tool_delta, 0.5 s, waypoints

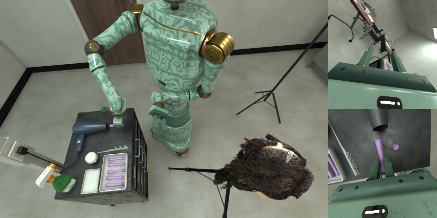R -311 825 456, -26 97 -1, -8 -1 100, 14. L -51 763 399, 8 3 -100, -72 -69 -8, 51. Camera 1744, -3 83 56, 100 4 0

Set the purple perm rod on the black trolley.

R513464533502499500494 L500500500500500500500
